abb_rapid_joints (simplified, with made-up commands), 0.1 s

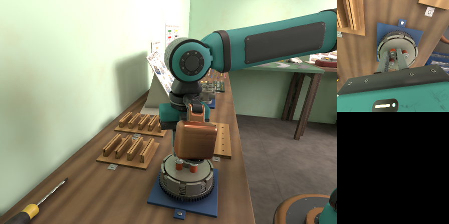R joints -30 8 92 0 80 -90, 647 337 88, 0 0 -100, -86 -50 0, 23. Camera 532 744 371, 32 -86 -39, -93 -36 1
MoveAbsJ [-30.0,7.8,92.2,-0.3,79.8,-90.1], v10, fine, tool0;
g_MoveTo 22.5;

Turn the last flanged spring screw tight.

MoveAbsJ [-29.9,7.8,92.2,-0.1,79.8,-124.8], v10, fine, tool0;
